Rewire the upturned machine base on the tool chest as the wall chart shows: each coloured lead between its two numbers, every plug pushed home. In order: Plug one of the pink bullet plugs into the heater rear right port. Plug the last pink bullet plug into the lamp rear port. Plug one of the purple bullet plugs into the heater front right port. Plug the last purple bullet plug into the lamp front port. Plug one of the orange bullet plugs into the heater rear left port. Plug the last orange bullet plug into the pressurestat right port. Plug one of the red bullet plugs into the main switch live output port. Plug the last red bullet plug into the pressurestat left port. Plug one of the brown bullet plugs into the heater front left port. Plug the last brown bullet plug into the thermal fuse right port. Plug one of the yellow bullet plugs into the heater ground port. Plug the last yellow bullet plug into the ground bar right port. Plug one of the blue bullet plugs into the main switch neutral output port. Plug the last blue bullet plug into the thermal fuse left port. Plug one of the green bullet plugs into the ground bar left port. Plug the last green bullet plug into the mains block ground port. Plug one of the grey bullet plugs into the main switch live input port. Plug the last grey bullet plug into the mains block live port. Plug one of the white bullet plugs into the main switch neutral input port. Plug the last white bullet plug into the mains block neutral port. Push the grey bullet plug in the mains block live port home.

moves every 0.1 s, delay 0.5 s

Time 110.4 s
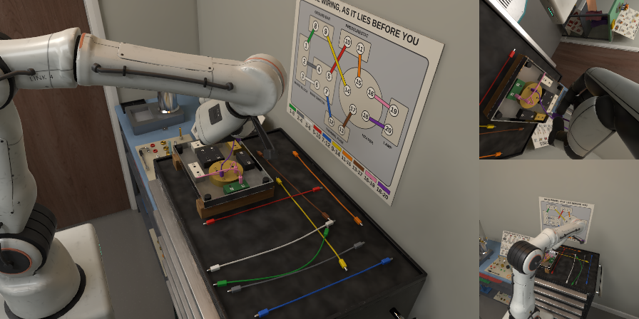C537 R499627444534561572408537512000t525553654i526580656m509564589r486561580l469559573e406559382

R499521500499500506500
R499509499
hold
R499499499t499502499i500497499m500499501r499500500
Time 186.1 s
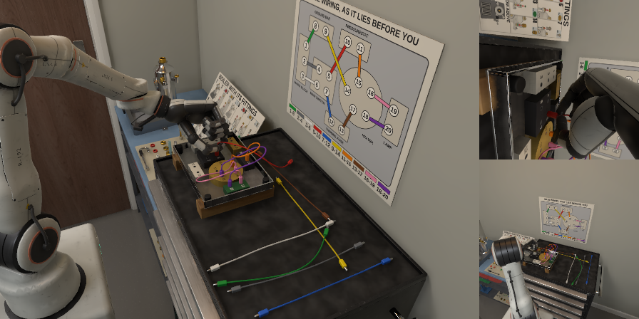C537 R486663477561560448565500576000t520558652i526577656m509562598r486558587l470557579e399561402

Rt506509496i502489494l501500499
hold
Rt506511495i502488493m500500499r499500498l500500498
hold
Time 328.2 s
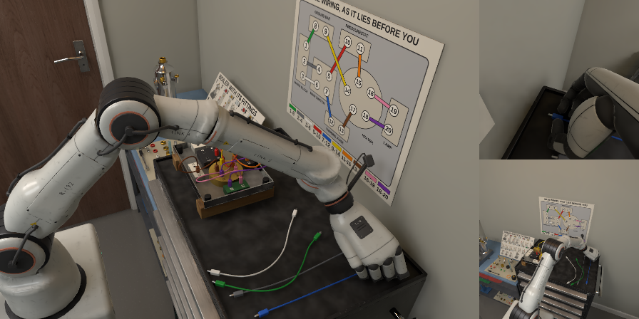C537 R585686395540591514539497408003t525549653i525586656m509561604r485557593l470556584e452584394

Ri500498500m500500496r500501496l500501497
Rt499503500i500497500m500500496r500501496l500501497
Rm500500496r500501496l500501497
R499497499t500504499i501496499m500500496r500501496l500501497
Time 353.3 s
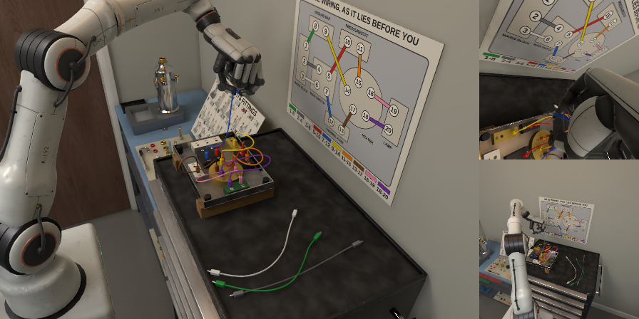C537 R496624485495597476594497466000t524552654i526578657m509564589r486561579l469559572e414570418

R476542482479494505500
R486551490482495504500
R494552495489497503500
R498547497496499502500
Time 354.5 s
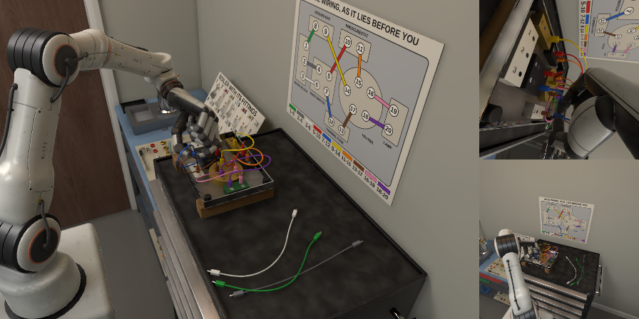C537 R469659461492559420599500490000t524552654i526578657m509564589r486561579l469559572e408572424

R499512499t501509496i501491495m500500501r499500501
R499511499t501511496i502490495
R499507499t501511495m499500500
R499504499i502490495m500500499r500500499
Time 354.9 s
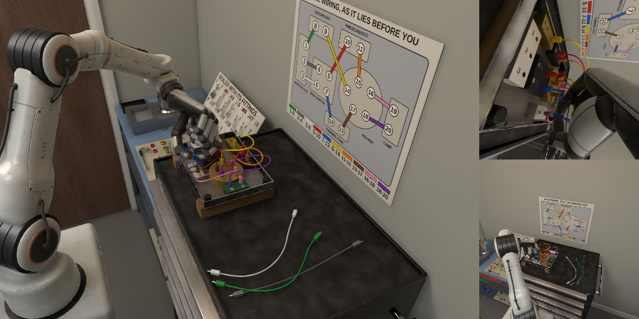C537 R468659461492560421599500490000t524552654i526578657m509564589r486561579l469559572e408572425

R500502499
R499500500
R498500501
R498500501
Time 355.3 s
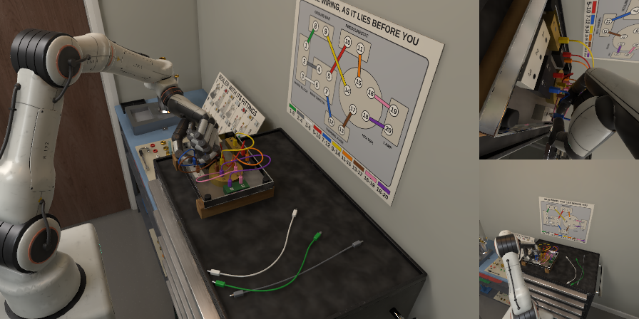C537 R468664462492560421599500490000t524553654i526578657m509564590r485561580l469559573e408573426

R499501501
R499501501
R499501500
R499501500
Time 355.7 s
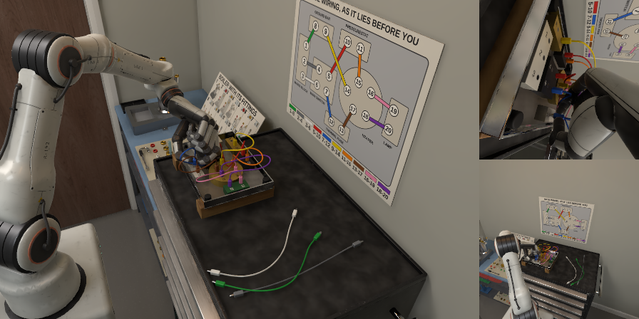C537 R468665462492560421599500490000t523553654i526578657m509564589r485561580l469559573e408573427

hold
hold
R498500499
Rt503512494i503487493
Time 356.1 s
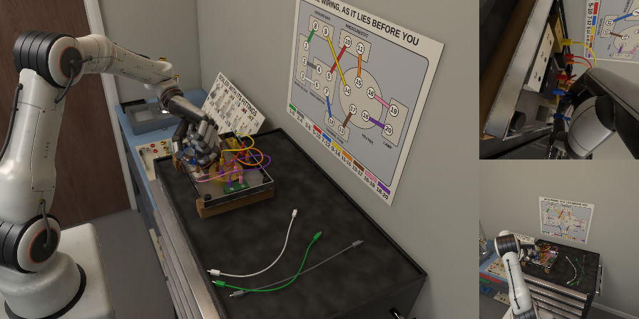C537 R468665463492560421599500490000t523553654i526578657m509564589r485561580l469559573e408574427

R498502498t504519491i504481489m500500501
R498504496t504521489i504479487
R497505497
R497506499m500500499
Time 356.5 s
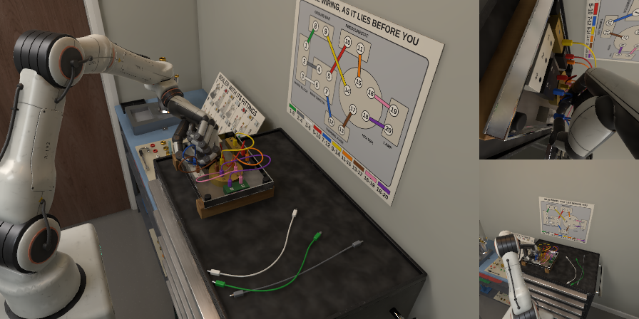C537 R468665463492560421599500490000t523553654i526578657m509564589r485561580l469559573e408574428

R497506499
R498505497
hold
R498503498
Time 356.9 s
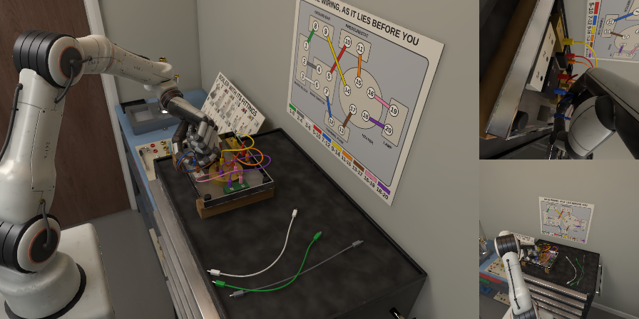C537 R468666462492560421599500490000t523554654i526578656m509564590r485561580l469559573e408574427

R498502498
R498500499
hold
hold
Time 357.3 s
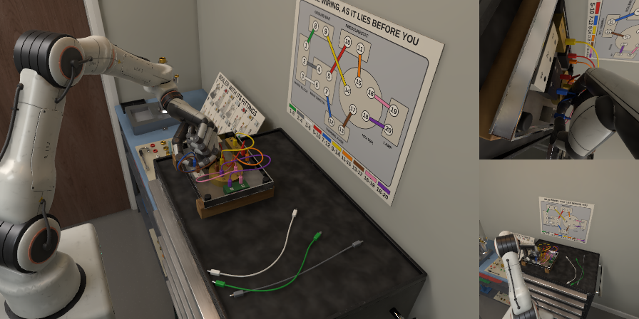C537 R468667462492561421599500490000t523554654i526578656m509564589r485561580l469559573e408574428

Rt504518490i504481489m500500501r500500501
Rt503509495i502491494m500499507r500500504l501498505
Rt502498500i500502499m499497511r501495508l502496507
Rt501494501i499506500m499499508r500498507l501498506
Rt501494501i499506501l500499503
R499500498t500495501i499505501m500500503r500500503l500500502
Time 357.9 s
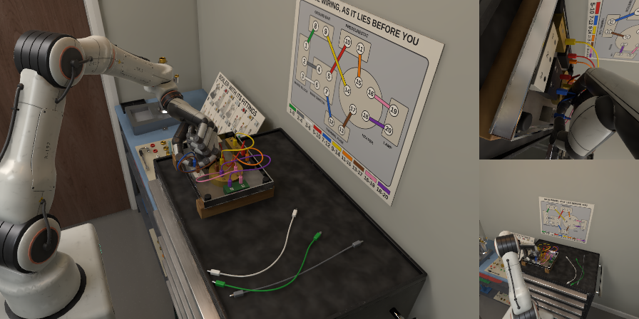C537 R468667462492561421599500490000t523554654i526578656m509564589r485561580l469559573e408574428

Rt500498501i499504501m500500503r500500503l500500502
Rm500500503r500500503l500500502
R500497500t500496500i499504500m500500503r500500503l500500503
R500492502t500497500m500500503r500500503
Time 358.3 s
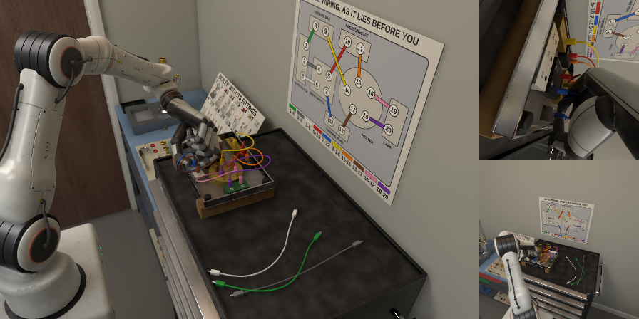C537 R467667463492560421599500490000t524551654i526583656m509562599r486558588l470556580e408574428

R500486505501500500500t500498500i500501500m500500503r500499502l501500502
R501481509503500499500i500499500
R502478514505500499500i500498500
R502475519507500499500
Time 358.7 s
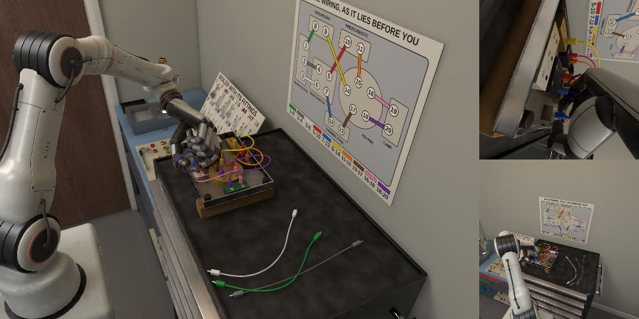C537 R467667462492560421600500490005t524548655i525587657m509562601r486558591l469556582e408574428

R502471520510500499500
R502468518512500499500
R507466506512501499500
R515466489509502499500
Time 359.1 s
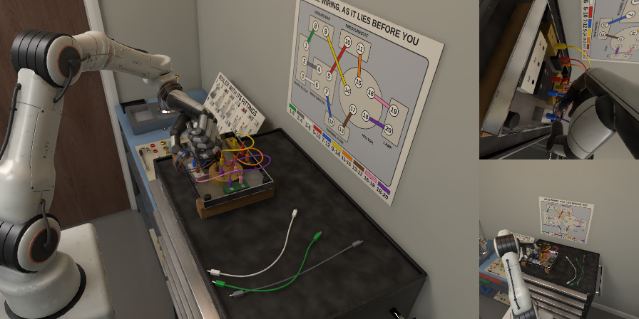C537 R468661466493563423600500490009t524545655i525589657m509561605r486557594l470556584e408573427

R524463475511505498500
R530459468516508497500
R534461463520510495500
R538467458523512493500
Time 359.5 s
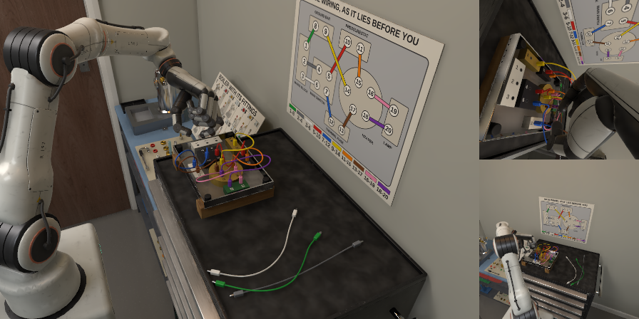C537 R469648475494574433600500490009t524545655i525589657m509561605r486557594l470556584e406571424

R541476456526513491500
R543485454527513489500
R544492452527514487500
R544496453525514486500
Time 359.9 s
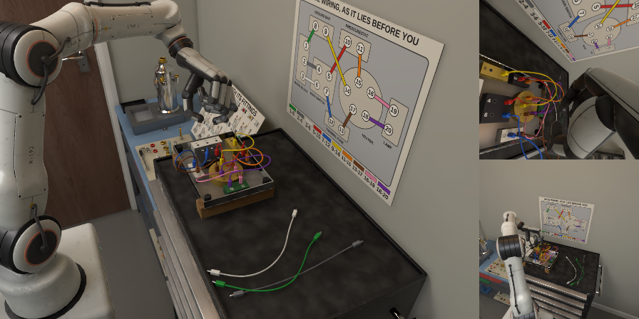C537 R478635468491584447599500483009t524545655i525589657m509561605r486557594l470556584e406565410

R544502453524513485500
R542511455521512484500
R540523457518512485500
R536534462514510487500
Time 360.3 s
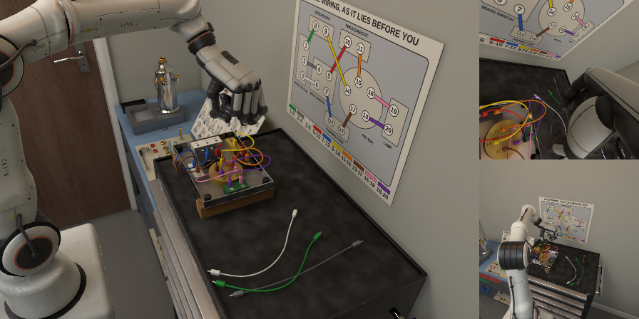C537 R499625449496599489592499462009t524545655i525589657m509561605r486557594l470556584e400559390

R532542467509506490500
R530547469
R527551472500502498500
R525555475
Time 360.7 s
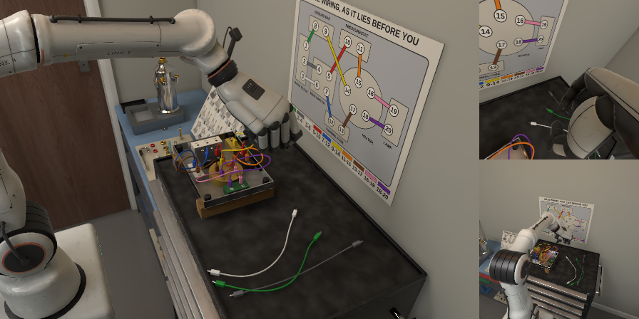C537 R520627431517596523583498444009t524545655i525589657m509561605r486557594l470556584e390558380

R519556480
R513559485
R506552492
R501545497
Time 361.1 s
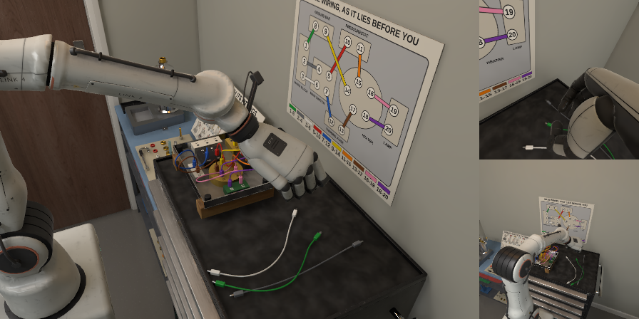C537 R535645417528591532579498439009t524545655i525589657m509561605r486557594l470556584e393558381

R499531500
R498514501
R498503501
hold
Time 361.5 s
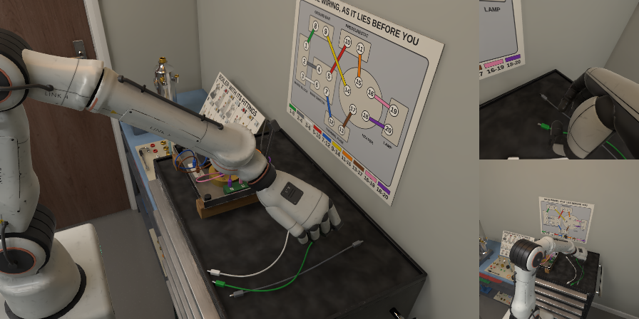C537 R543669410528591532579498438009t524545655i525589657m509561605r486557594l470556584e409560384

hold
hold
hold
R499500501
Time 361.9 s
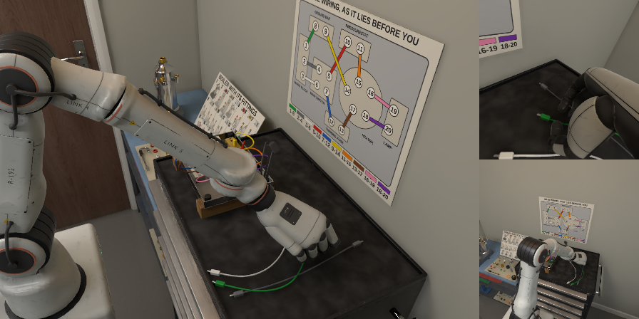C537 R544680409529590532578497438009t524545655i525589657m509561605r486557594l470556584e417562386

hold
hold
hold
R508503506500501500500i500499499
R515508512500502500500t501503499i501496499m500500499r500500499l500500499
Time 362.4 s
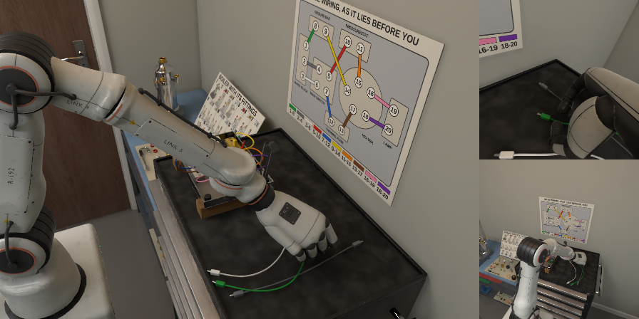C537 R544680409529591531578497438009t524545655i525589657m509561605r486557594l470556584e417562386

R512511510500502500500t500502500i500497500m500500501r500500501l500499500
R506510505t500501499i500499499r500501500
R501507501t500503499i500497499m500500498r500501498l501500498
R499505500t500499500i500499500m500501500r499500500l501500500
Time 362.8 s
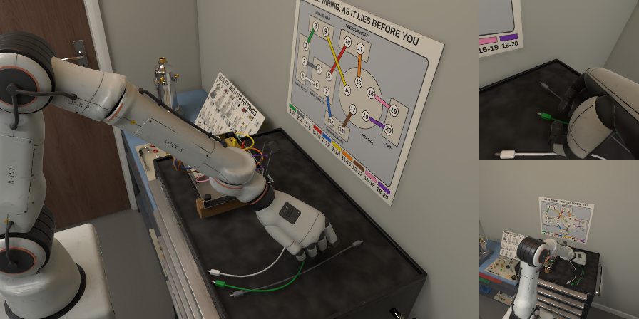C537 R544680410529591531578497438009t524545655i525589657m509561605r486557594l470556584e417562386

R499503500t500501500i500497500m500501499r500500499l501500500
Rt500503499i501496498m500500496r500500496l500501497
Rt499499502i500500501m500500501r500500501l500500501
Rt499500502i500499501
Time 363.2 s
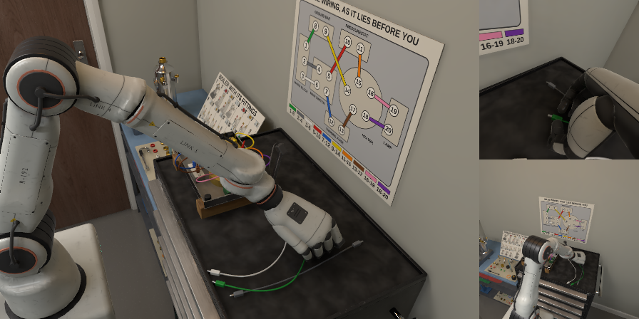C537 R549685414529591530577497436005t524547654i525586656m509561605r486557594l470555584e424565389

Rt499502502i500497501
R499502499t499503501i500495500
Rt500504501i501495500
Ri500495500
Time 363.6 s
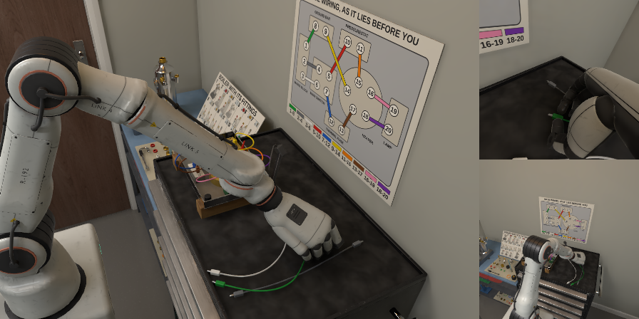C537 R549686414529591531577497436001t525549653i526583655m509562602r486557591l470556582e424565389

Rt499500500i500499499
Rt499502499i500497498m500500498r500500497l500501498
Rt500504498i501495497m500500495r500500496l501501496
Rr500500496
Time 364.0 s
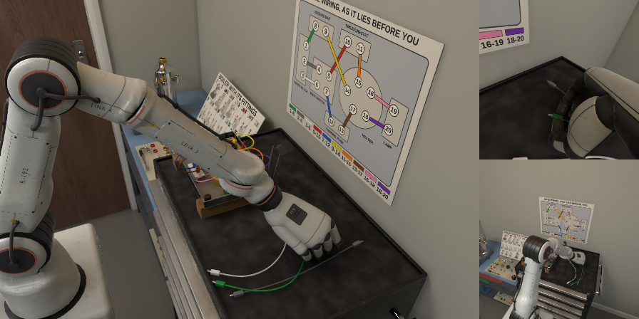C537 R548686414530590531577497436000t525551654i526580657m509562605r486557594l470555585e424565389

R500498499t500505499i501495498m500500495r500500496l501501496
R500494499m500500496r500500496l501501496
R500490499m500500496r500501496
R499487499t500503499i500497499m500500496r500501496l500501497
R499484500t500502499i500498499m500500496r500501496l500501497
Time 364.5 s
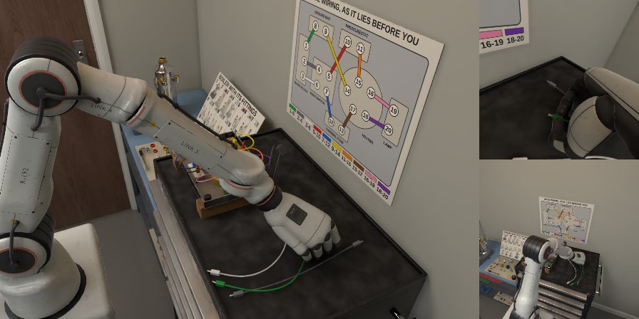C537 R549686414530590531577497436000t525552654i526579656m509562604r486557592l469556584e424565389

R499484500m500501498r500501498
R499489500r500502499l501500500
Rm500501501
R499500499
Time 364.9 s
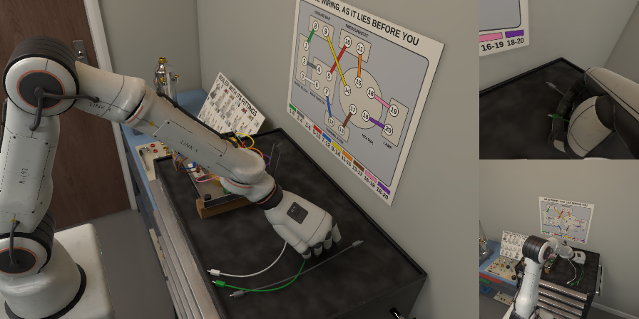C537 R549684414529591530577497436000t525552654i526578657m509562597r486557587l470557578e423565389

Rr499500501
hold
hold
R495483497
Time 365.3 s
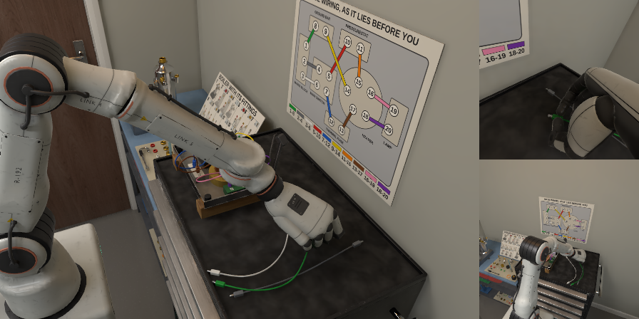C537 R549678414530591530577496436000t525552654i526579657m510562593r486559583l470558575e420563388

R490466495m499499502l500499501
R486454493
R485449491t501503499i501496498m499500500
R482448490t501504499m500501498r500500499l501501499
R478448488m500501497r500501498l501501498
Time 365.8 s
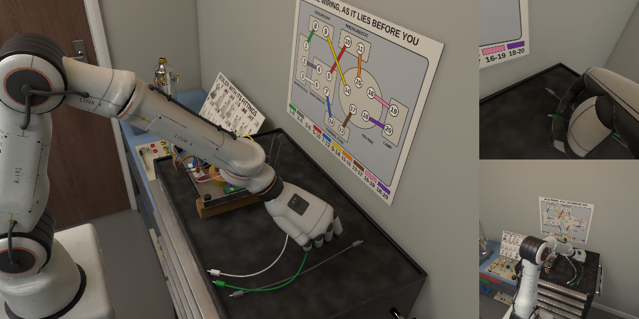C537 R548678414529591530577497436000t525552654i526579657m510563594r486559584l470558576e420563388

R473451485t500505498i500496498m500501497r500501497l500501497
R469454483i500495498m500501497r500501497l500501497
R464458480i501495498m500501497r500501497
R462462479
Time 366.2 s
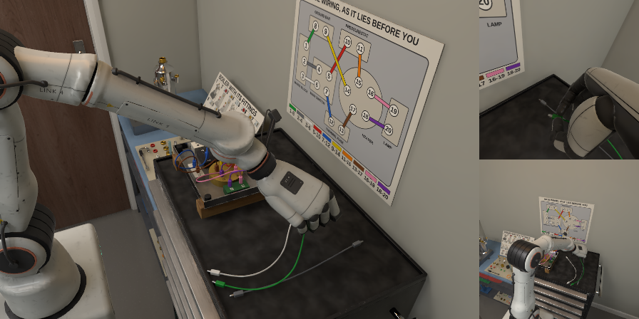C537 R544660411530590530576496436000t525552654i526579657m509562595r485559585l469557577e407559384

R462462479
R466462482499498502500
R479460492496493504500
R495460505492488507500
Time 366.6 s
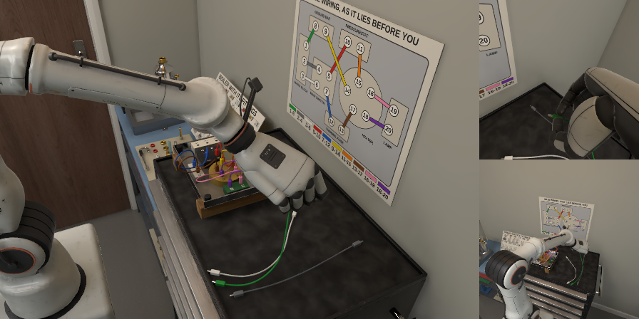C537 R531637404531590530576496436000t525552654i526579657m509564591r486560581l469559573e387558379

R517474521489484509500
R535488534487481509500
R544497541485478509500
R543499541484477507500
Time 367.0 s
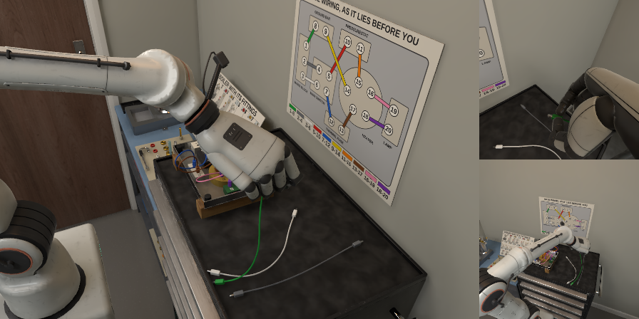C537 R515620395529591530578496437000t525552654i526578657m509564590r486561580l469559573e367561376

R542499542482475505500
R539499542482474503500
R534500547481473501500
R524500550480473498500
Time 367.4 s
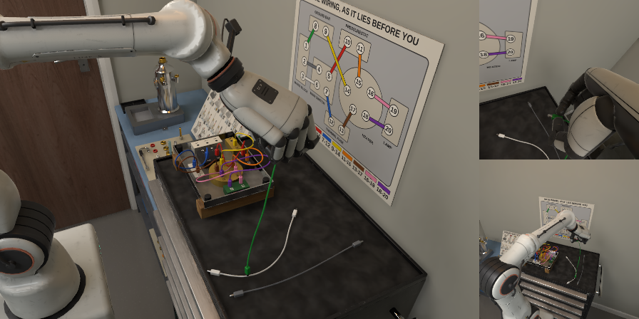C537 R523611405512598518591497459000t525552654i526578657m509564590r486561580l469559573e379559377

R512499555480472496500
R500499557481472494500
R490500557481472491500
R485501555482473489500
